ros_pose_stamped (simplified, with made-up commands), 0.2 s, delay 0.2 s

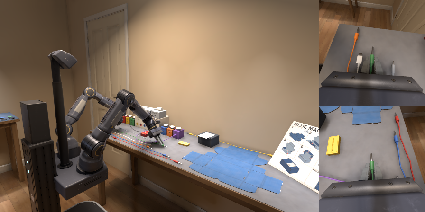R 511 -358 28, 2 -64 -77, -100 -3 0, 12. L 514 237 28, -2 64 -77, 100 3 0, 12. Base. Camera -456 -1138 560, 75 63 -20, 64 -77 1
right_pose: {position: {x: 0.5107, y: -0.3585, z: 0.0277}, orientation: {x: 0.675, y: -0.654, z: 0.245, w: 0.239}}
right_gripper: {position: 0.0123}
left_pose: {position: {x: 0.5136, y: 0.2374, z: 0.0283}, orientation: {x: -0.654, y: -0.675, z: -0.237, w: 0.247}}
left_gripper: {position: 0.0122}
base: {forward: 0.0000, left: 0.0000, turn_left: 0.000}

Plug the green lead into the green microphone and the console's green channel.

right_pose: {position: {x: 0.4637, y: -0.3401, z: 0.0864}, orientation: {x: 0.710, y: -0.616, z: 0.257, w: 0.225}}
right_gripper: {position: 0.0005}
left_pose: {position: {x: 0.4675, y: 0.2260, z: 0.0859}, orientation: {x: -0.693, y: -0.635, z: -0.251, w: 0.232}}
left_gripper: {position: 0.0005}
